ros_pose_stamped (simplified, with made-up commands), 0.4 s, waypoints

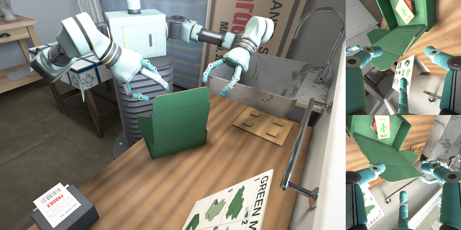R 582 -74 1071, -3 69 -72, 1 72 69, 77, tips 0 -47 146, 40 23 147, -40 23 147. L 584 158 1023, 17 -67 -72, -21 69 -70, 90, tips 0 53 147, 46 -26 147, -46 -27 147. Base. Camera 1099 -219 1362, -74 29 -60, 37 93 0
right_pose: {position: {x: 0.5825, y: -0.0741, z: 1.0712}, orientation: {x: 0.000, y: -0.927, z: -0.375, w: 0.015}}
right_gripper: {position: 0.0775}
right_thumb: {thumb_x: 0.0000, thumb_y: -0.0474, thumb_z: 0.1465}
right_index: {index_x: 0.0402, index_y: 0.0232, index_z: 0.1467}
right_middle: {middle_x: -0.0402, middle_y: 0.0232, middle_z: 0.1465}
left_pose: {position: {x: 0.5841, y: 0.1578, z: 1.0226}, orientation: {x: -0.130, y: 0.918, z: -0.373, w: 0.042}}
left_gripper: {position: 0.0900}
left_thumb: {thumb_x: 0.0000, thumb_y: 0.0532, thumb_z: 0.1469}
left_index: {index_x: 0.0456, index_y: -0.0265, index_z: 0.1471}
left_middle: {middle_x: -0.0458, middle_y: -0.0265, middle_z: 0.1471}
base: {forward: 0.0000, left: 0.0000, turn_left: 0.000}

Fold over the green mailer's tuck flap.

right_pose: {position: {x: 0.6001, y: -0.0631, z: 1.0692}, orientation: {x: -0.037, y: -0.922, z: -0.372, w: 0.101}}
right_gripper: {position: 0.0794}
right_thumb: {thumb_x: 0.0000, thumb_y: -0.0479, thumb_z: 0.1465}
right_index: {index_x: 0.0403, index_y: 0.0231, index_z: 0.1467}
right_middle: {middle_x: -0.0411, middle_y: 0.0239, middle_z: 0.1465}
left_pose: {position: {x: 0.6062, y: 0.1586, z: 1.0237}, orientation: {x: -0.231, y: 0.854, z: -0.465, w: -0.026}}
left_gripper: {position: 0.1056}
left_thumb: {thumb_x: 0.0000, thumb_y: 0.0606, thumb_z: 0.1469}
left_index: {index_x: 0.0525, index_y: -0.0302, index_z: 0.1471}
left_middle: {middle_x: -0.0523, middle_y: -0.0303, middle_z: 0.1470}
base: {forward: -0.0001, left: 0.0001, turn_left: 0.000}
